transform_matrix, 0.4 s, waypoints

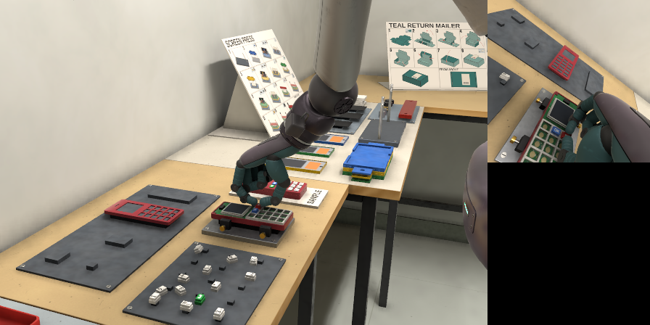R 474 -88 29, 0 4 -100, 100 -3 0, 0, tips 18 35 107, 19 54 108, 7 45 62, -10 43 56, -22 42 51. Base. Camera 195 695 385, 35 -88 -31, -93 -37 1
matrix: 0.030 1.000 -0.002 0.474 0.999 -0.030 0.042 -0.088 0.042 -0.003 -0.999 0.029; gripper: 0.000; thumb: 0.018 0.035 0.107; index: 0.019 0.054 0.108; middle: 0.007 0.045 0.062; ring: -0.010 0.043 0.056; little: -0.022 0.042 0.051
base: 0.000 0.000 0.000

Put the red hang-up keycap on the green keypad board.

matrix: 0.030 1.000 -0.002 0.474 0.999 -0.030 0.042 -0.089 0.042 -0.003 -0.999 0.029; gripper: 0.007; thumb: 0.018 0.031 0.107; index: 0.018 0.060 0.108; middle: 0.007 0.045 0.065; ring: -0.011 0.042 0.056; little: -0.021 0.041 0.052
